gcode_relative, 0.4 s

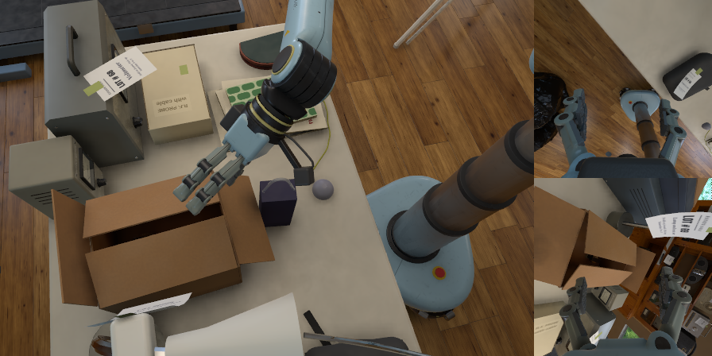R 477 -465 324, 69 -26 -67, 69 -3 72, 104. L 614 241 318, 0 0 -100, 0 -100 0, 104. Camera 630 -284 891, -36 -19 -91, -53 85 3

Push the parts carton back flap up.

T1 G91 G1 X-0.2 Y0.7 Z-13.8 A5.7 B-7.8 C-13.2 S104.0
